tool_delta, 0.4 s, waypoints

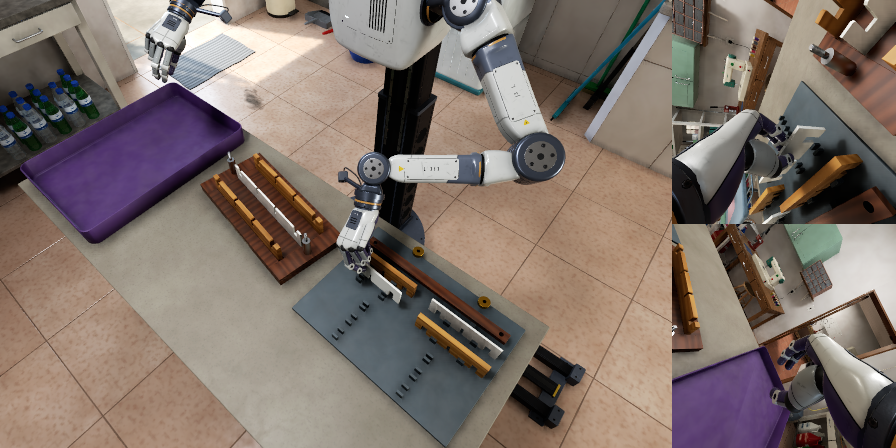R -442 619 943, -41 88 -24, -12 -31 -94, 37, tips 15 21 124, 24 72 125, 6 73 125, -10 40 66, -21 39 60. L 53 819 492, 32 88 -34, 72 1 69, 0, tips 15 -38 124, 23 -54 125, 7 -54 125, -10 -40 60, -21 -39 55. Base. Camera 905, -1 80 60, 100 1 0

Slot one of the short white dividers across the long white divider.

R500500500500500500501t500500500i500500500m500499500r500500500l501500499 L522500423516500530499t502488496i499506498m499506497r500499497l500499498 B500500500
